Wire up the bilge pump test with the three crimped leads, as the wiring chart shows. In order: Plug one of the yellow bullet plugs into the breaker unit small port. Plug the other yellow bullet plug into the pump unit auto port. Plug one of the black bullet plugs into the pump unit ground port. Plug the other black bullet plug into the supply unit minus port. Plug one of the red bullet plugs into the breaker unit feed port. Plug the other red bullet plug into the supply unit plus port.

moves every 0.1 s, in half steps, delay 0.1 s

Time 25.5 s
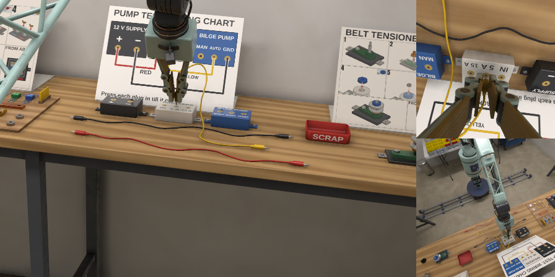C522 R487626646506587549401500512010e465489506

hold
R501504498500500500500
hold
hold
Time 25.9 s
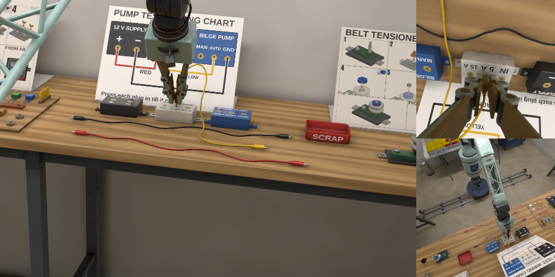C522 R487627646506586550401500512010e465490506

R500506500
R500512500
R501518498
R499520497
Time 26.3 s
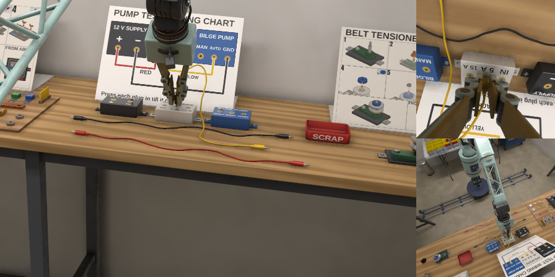C522 R487628646506586551401500512010e465490506

R499524497
R499524496
R499530496
R499534496
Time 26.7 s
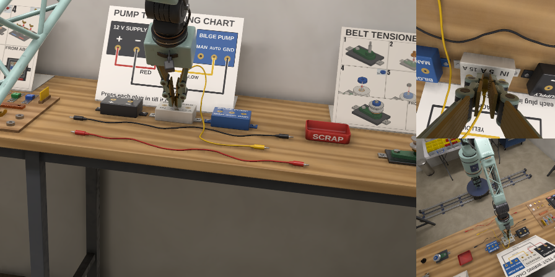C522 R487629646507585552401500512010e465490506

hold
hold
hold
hold
